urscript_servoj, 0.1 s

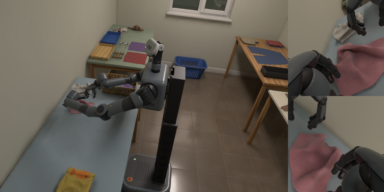R joints 20 39 -36 105 19 -68 42, 592 -183 884, -1 -1 -100, 100 8 -1, 36, tips 17 21 123, 26 73 125, 6 73 124, -15 74 121. L joints 55 22 -47 47 -100 48 140, 673 -14 884, 2 -4 -100, -57 82 -5, 36, tips 17 -20 124, 26 -73 125, 6 -73 125, -15 -74 121. Torso joints 711. Base. Camera -18 1423 2098, 7 -82 -57, -98 -15 9
servoj([0.3419, 0.6792, -0.6270, 1.8391, 0.3323, -1.1813, 0.7346]) # right
rq_move(160) # right
set_thumb([0.017, 0.021, 0.123]) # right
set_index([0.026, 0.073, 0.125]) # right
set_middle([0.006, 0.073, 0.124]) # right
set_ring([-0.015, 0.074, 0.121]) # right
servoj([0.9536, 0.3918, -0.8281, 0.8150, -1.7485, 0.8293, 2.4470]) # left
rq_move(159) # left
set_thumb([0.017, -0.020, 0.124]) # left
set_index([0.026, -0.073, 0.125]) # left
set_middle([0.006, -0.073, 0.125]) # left
set_ring([-0.015, -0.074, 0.121]) # left
set_torso([0.711])
set_base([0.000, 0.000, 0.0000])

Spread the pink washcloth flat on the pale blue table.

servoj([0.3393, 0.6742, -0.6352, 1.8196, 0.3254, -1.1692, 0.7319]) # right
rq_move(176) # right
set_thumb([0.017, 0.027, 0.123]) # right
set_index([0.026, 0.069, 0.125]) # right
set_middle([0.006, 0.072, 0.124]) # right
set_ring([-0.015, 0.071, 0.121]) # right
servoj([0.9898, 0.3244, -0.8212, 0.6924, -1.7318, 0.8217, 2.3898]) # left
rq_move(176) # left
set_thumb([0.017, -0.026, 0.123]) # left
set_index([0.026, -0.070, 0.125]) # left
set_middle([0.006, -0.071, 0.124]) # left
set_ring([-0.015, -0.071, 0.121]) # left
set_base([0.000, 0.000, 0.0001])
